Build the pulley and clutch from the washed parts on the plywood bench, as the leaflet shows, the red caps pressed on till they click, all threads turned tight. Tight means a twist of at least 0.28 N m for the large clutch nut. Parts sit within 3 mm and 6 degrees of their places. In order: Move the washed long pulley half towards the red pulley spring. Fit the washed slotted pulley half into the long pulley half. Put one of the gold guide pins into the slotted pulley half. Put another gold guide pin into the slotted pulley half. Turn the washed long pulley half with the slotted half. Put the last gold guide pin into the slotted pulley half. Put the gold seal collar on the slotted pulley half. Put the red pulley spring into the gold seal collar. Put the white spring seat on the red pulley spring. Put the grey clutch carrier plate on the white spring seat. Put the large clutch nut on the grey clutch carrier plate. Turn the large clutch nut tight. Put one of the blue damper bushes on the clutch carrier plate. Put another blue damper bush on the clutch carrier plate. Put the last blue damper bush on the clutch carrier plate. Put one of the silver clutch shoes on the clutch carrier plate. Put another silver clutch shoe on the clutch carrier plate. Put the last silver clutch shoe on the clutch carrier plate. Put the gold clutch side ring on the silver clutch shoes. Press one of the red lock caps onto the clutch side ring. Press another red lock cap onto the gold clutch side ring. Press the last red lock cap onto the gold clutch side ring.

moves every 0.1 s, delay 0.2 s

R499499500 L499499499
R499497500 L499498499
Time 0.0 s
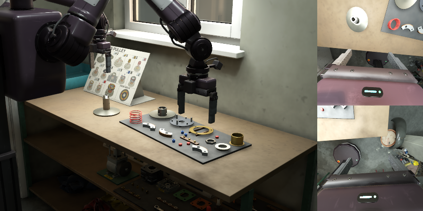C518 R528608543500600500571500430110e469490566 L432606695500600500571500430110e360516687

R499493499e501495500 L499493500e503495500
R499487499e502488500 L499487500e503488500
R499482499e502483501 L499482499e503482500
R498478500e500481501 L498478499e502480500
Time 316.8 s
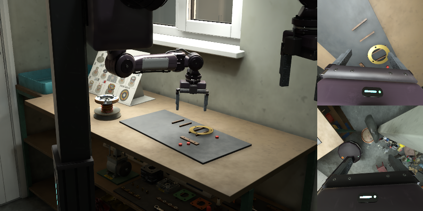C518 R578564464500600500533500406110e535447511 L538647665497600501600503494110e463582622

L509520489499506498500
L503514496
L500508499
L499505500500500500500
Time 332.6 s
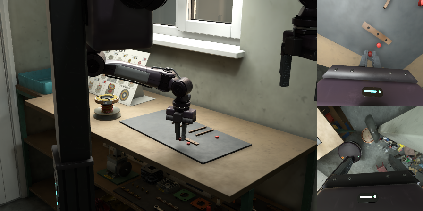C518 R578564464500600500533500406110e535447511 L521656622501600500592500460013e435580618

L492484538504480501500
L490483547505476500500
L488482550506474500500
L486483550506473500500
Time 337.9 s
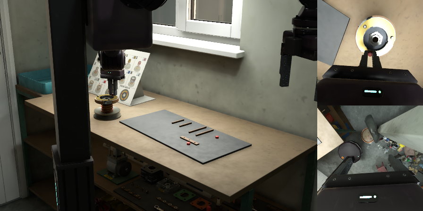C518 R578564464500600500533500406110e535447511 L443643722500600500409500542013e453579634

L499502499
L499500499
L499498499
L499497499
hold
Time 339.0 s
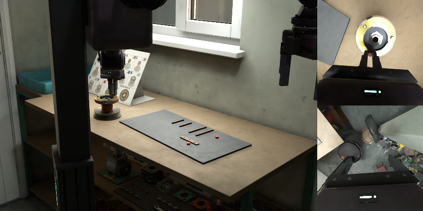C518 R578564465500600500533500406110e535447511 L443643722501600499409501542013e453580634

hold
hold
L502485498500501500500
L505471497500502500500
L509474496500505500500
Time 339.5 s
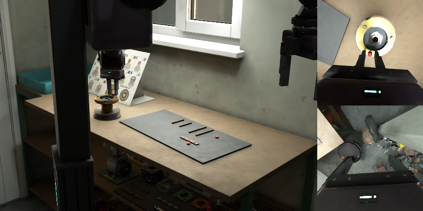C518 R578564465500600500533500406110e535447511 L443642722500600499409501542026e453580633

L514485495500508500503
L527491493499514501500
L539493489498520501504
L546493486499524501500
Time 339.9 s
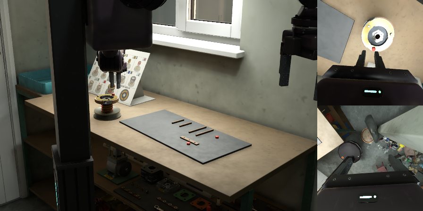C518 R578564465500600500533500406110e535447511 L448633721500600499414500551026e452580631

L548493484499525500500
L549495482499525500500
L549496481499525500500e510502492
L547497479499525500500
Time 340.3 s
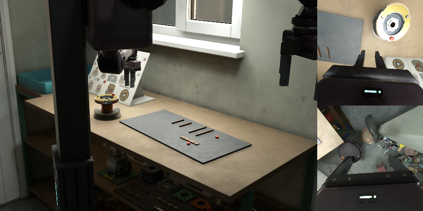C518 R578564465500600500533500406110e535447511 L469630714498600498438500578030e454581627

L547498478499525499500
L546500476499525499500
L546501475499525499500
L545502474499524499500
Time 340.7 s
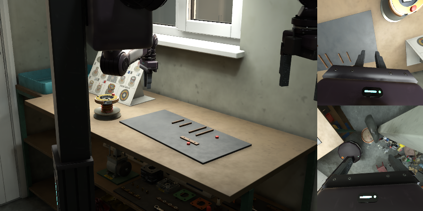C518 R578564465500600500533500406110e535447511 L490629705496600498472501596030e457582623

L544504472499524499500
L543506470499525499500
L542507470499524499500
L540508469500524499500
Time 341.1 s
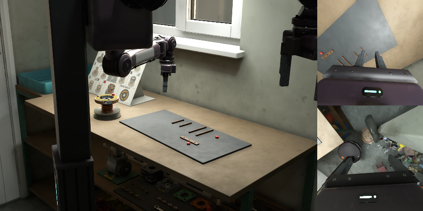C518 R578564465500600500533500406110e535447511 L510631693496600498510502600030e460582621

L539510468500524498500
L537512466499524498500
L536512465499524498500
L535514464500524499500
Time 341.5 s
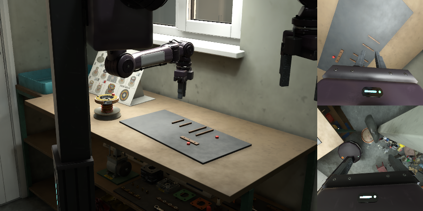C518 R578564465500600500533500406110e535447511 L529635679497600499545502589030e463582619

L534515463500523499500
L532516463500524498500
L530517462499524498500
L528518461499524498500
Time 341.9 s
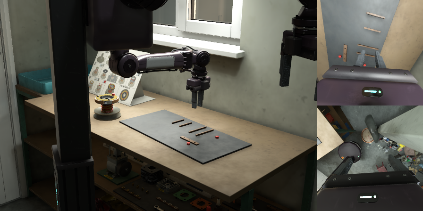C518 R578564464500600500533500406110e535447511 L544642663497600500574502567030e467581620

L527519461500523498500e516495508
L521522468500519499500e517495510
L515523478500514499500
L508520488500508499500
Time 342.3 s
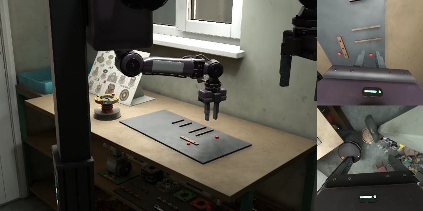C518 R578564464500600500533500406110e535447511 L557651645499600500593500536030e473580622

L502514496499503499500
L499508499
L499504500
L499502500
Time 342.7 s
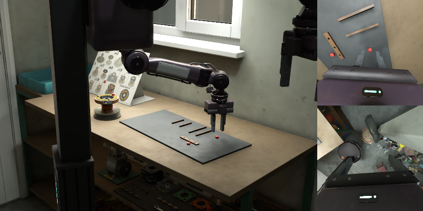C518 R578564464500600500533500406110e535447511 L560659641500600500597500526030e475579623

hold
hold
hold
hold
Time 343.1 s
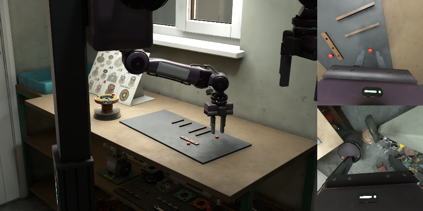C518 R578564464500600500533500406110e535447511 L560660641500600500596500526030e476579624

hold
L498499502
hold
L498500501
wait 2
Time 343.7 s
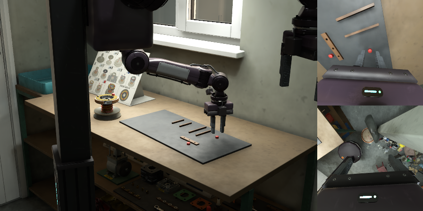C518 R578564464500600500533500406110e535447511 L560660641500600500596500526030e476579624

L499508500
L499516500
L499513501
L499506501
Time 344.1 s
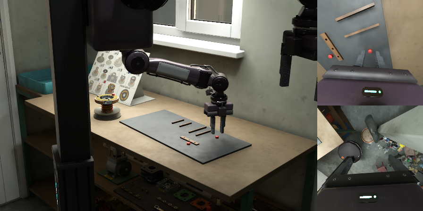C518 R578564464500600500533500406110e535447511 L560662641500600500596500526030e477578624

hold
hold
L498499500500500500470
hold
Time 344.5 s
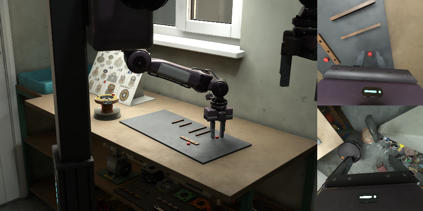C518 R578564464500600500533500406110e535447511 L560665641500600500596500526030e477578625

hold
hold
hold
hold
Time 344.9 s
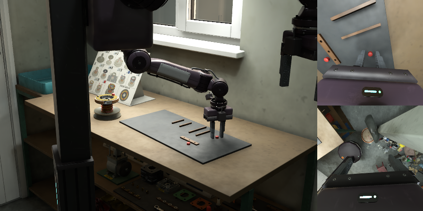C518 R578564464500600500533500406110e535447511 L560665641500600500596500527018e477578625

L499498500
L499492500
L499486500
L498487500
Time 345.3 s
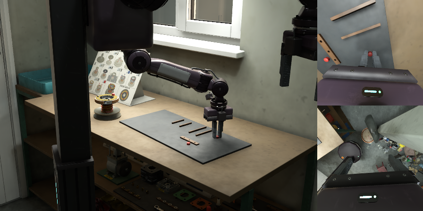C518 R578564464500600500533500406110e535447511 L560665641500600500596500526013e477578624

L499492501
hold
hold
L499499500
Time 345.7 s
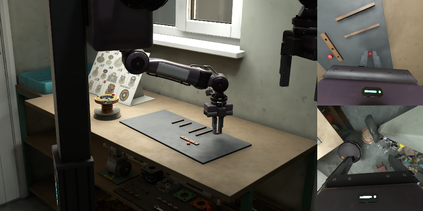C518 R578564464500600500533500406110e535447511 L560660641500600500596500527013e476579624

hold
L498497500
L496485503500498500500
L493472508500495500500
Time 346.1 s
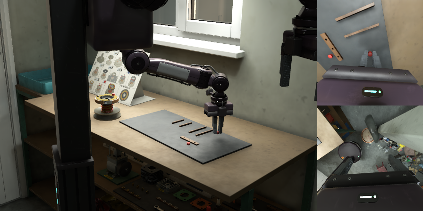C518 R578564464500600500533500406110e535447511 L560660641500600500596500527013e476579623

L487471516499488499500
L480476525499482499500
L473478532499476500500
L469478536498473500500
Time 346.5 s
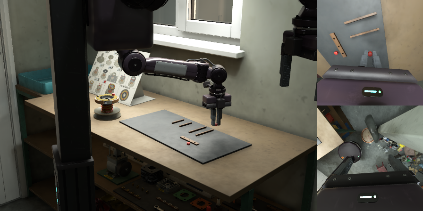C518 R578564464500600500533500406110e535447511 L556650646501600499592499539013e470581620

L466479537498472500500
L463480536499473500500
L461482535499473500500
L460484533499473501500
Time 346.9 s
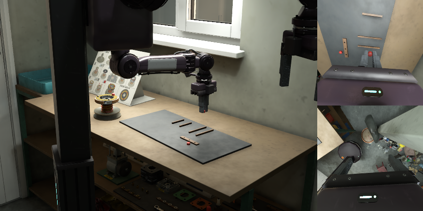C518 R578564464500600500533500406110e535447511 L543640662503600497569500572013e464582615

L458486531499474501500
L457487531499474501500
L455489529499474501500
L453490527499474501500e497500499
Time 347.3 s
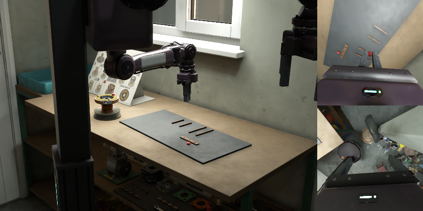C518 R578564464500600500533500406110e535447511 L525633676504600496535502594013e461583612

L452492525499474501500e497500499
L451494523499475502500e495500501
L450496521500475502500
L449497520500475502500
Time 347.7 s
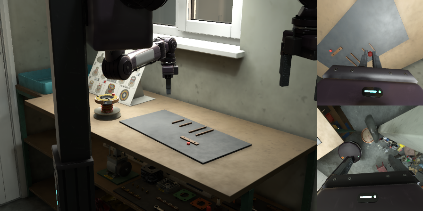C518 R578564465500600500533500406110e535447511 L505630688504600496496504600013e459583611

L448499518500475502500
L447501516500475501500
L446502514500475501500
L447503511500475502500
